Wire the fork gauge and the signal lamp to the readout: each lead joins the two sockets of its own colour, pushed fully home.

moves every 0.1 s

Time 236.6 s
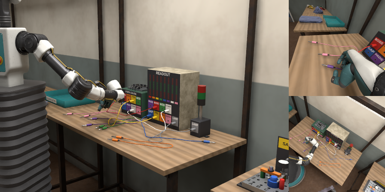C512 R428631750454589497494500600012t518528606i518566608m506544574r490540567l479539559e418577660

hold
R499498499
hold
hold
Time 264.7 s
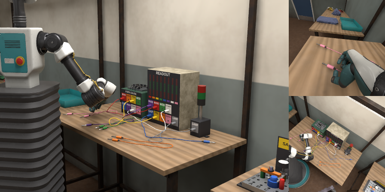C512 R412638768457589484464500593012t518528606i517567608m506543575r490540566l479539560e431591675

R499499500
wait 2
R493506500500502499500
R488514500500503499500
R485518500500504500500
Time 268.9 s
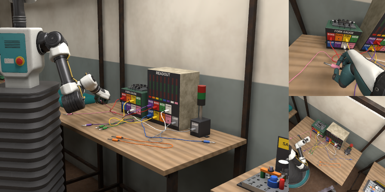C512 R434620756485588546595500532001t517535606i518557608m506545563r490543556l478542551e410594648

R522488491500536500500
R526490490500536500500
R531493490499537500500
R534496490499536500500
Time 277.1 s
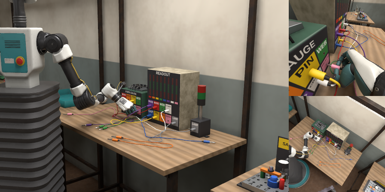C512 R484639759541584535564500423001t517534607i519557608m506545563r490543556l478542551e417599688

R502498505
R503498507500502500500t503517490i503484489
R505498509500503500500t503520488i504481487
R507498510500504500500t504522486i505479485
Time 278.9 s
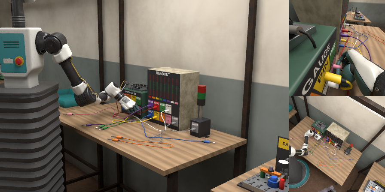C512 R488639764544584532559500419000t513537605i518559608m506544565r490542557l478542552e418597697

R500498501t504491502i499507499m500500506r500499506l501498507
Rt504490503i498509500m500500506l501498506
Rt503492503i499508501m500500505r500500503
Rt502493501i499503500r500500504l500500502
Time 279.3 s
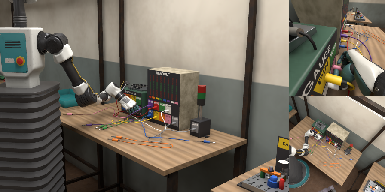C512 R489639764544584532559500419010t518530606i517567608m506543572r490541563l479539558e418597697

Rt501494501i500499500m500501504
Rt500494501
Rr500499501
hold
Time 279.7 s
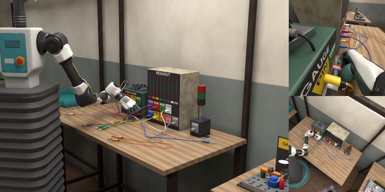C512 R489638763544584532559500419012t519528606i517567608m506544574r490541566l478539559e418597696

Rt499494501
Rm499500502
Rt498494501
Rt498495500
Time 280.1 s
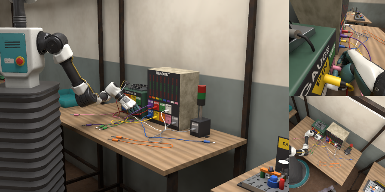C512 R489638763544584532559500419012t519528606i517566608m506544575r490540566l478539559e419597696

Rm500500501
Rt497495500
hold
R495499500
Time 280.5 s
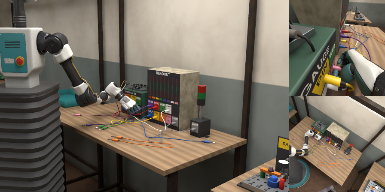C512 R489638763544584532559500419012t519528605i517566608m506544575r490540566l478539559e419597696

R486494492
R475488482t497495501m500500499
R464481472t497496501
R459476466
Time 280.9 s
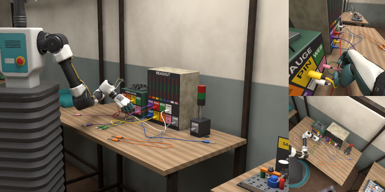C512 R480634757544584532559500419016t516524606i517566608m506544575r490540566l478539559e416599687

R462475467t501503500
R470477474t502504500
R479482483t502504500
R486488490
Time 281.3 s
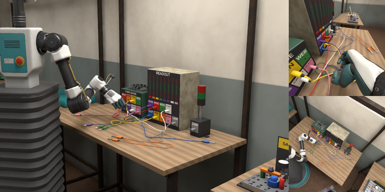C512 R467624745544584533559500419013t517527606i517566608m506544574r490540566l478539559e412601676

R492494495
R497497499
hold
hold
hold
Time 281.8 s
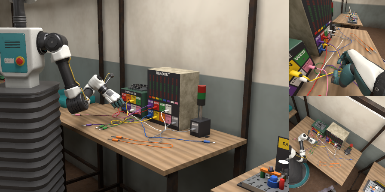C512 R466624744544584532559500419012t517528606i517566608m506544574r490540566l478539559e411601674

B498497498
B495492495
B491486491
B488481488
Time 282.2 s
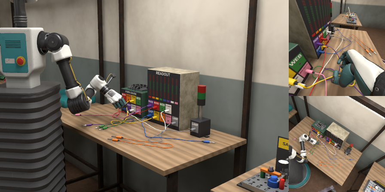C512 R469624741545584531558500418012t517528606i517566608m506544574r490540566l478539559e414601671

B485477485
B483473483
B481470481
B479468479
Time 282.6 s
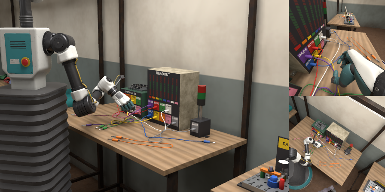C512 R484624723546584529553500415012t517528606i517566608m506544574r490540566l478539559e423601659

B477466477
B477464476
B476463476
B476463476
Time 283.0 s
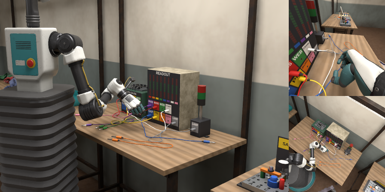C512 R500624700548584526547500412012t517528606i517566608m506544574r490540566l478539559e434601641

B476464477
B478465477
B479467478
B481471481
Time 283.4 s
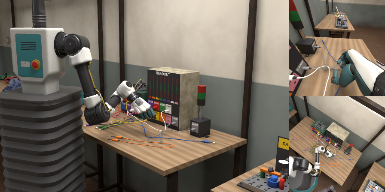C512 R513624678550584522541500409012t517528606i517566608m506544574r490540566l478539559e444601623

B483474483
B486478486
B489482488
B492487492
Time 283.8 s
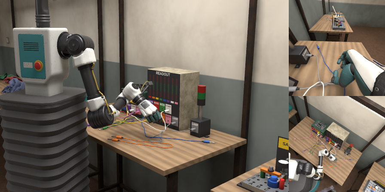C512 R521624664551584520537500407012t517528606i517566608m506544574r490540566l478539559e450601611

B495492495
hold
hold
R501499502
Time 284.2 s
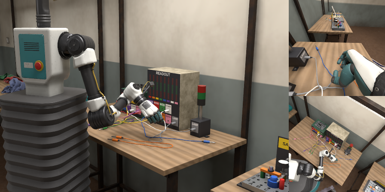C512 R522624662551584520537500407012t517528606i517566608m506544574r490540566l478539559e451601609

R513501498499501501500
R527503493498502502500
R543504490497503502500
R552505489497504503500
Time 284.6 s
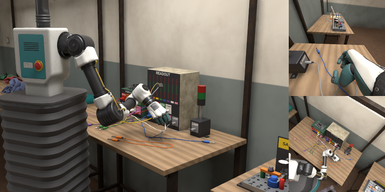C512 R532625660549585517534498406012t517528606i517566608m506544574r490540566l478539559e461597607

R557506488498507503500
R558506488498509503500
R558506488500511503500
R556507489501512503500
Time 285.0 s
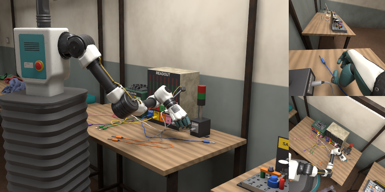C512 R560629653546588508520498402012t517528606i517566608m506544574r490540566l478539559e477589613

R546512490501510502500
R535517492501507502500
R520517495
R509513498500501500500
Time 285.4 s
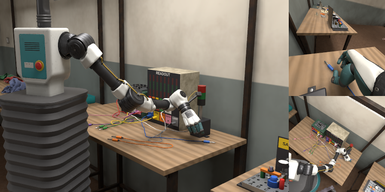C512 R574636650544589505512500401012t517528606i517566608m506544574r490540566l478539559e483585626

R503507500500500499500
R500502500
hold
hold
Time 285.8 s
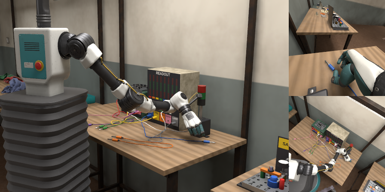C512 R574638650545589505511500401012t517528606i517566608m506544574r490540566l478539559e483585628

hold
hold
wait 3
R505505498
R511512497
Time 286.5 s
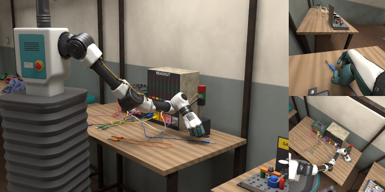C512 R576640649545589505512500401012t517528606i517566608m506544574r490540566l478539559e483584629

R512517497
R511518498
R506515498
R501510499
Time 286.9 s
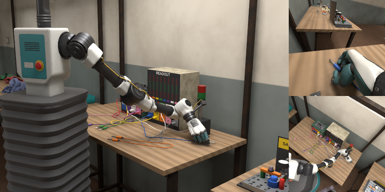C512 R580648649545589505512500401012t517528606i517566608m506544574r490540566l478539559e485581639

hold
hold
Rt500501500i501497499m500500499r500500499
Rt500504499i501495498m500500497r500500497l501500497
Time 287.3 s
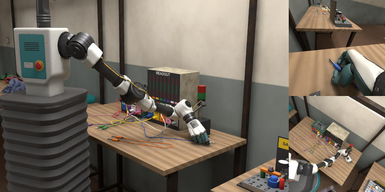C512 R580648649545589505512500401011t518528606i518565607m506543574r490540566l478539559e485580641

Rt500505498i501494497
Rt500503501i500496501m500500501r500500501l500500501
R497498499t500502501
Rt500499501i500500501
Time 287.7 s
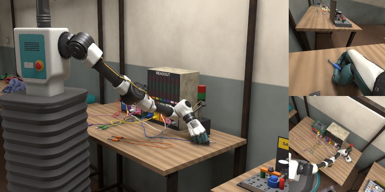C512 R580648649545589505512500401005t518532606i518561608m506543573r490540566l478539559e485581641

R497498499t500504498i501496497m500500498r500501498l501500498
Rt500509496i501492495m500500497r500500497
Rt500509495i501491495m500500497r500500497
Rt501508497i502492497m500500497r500500497l501500497
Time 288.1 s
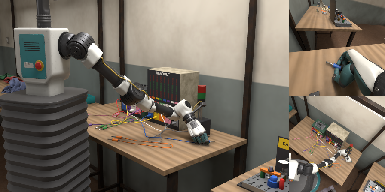C512 R580649648545589505512500401001t517535604i519559606m506543571r490540563l479539557e485581640

Rt501503500i501496499m500500497r500500497
Rt501502500m500500497r500500497l500500498
Rm500500497r500500497l500500498
Rt501504499i500495499m500500497l500500498
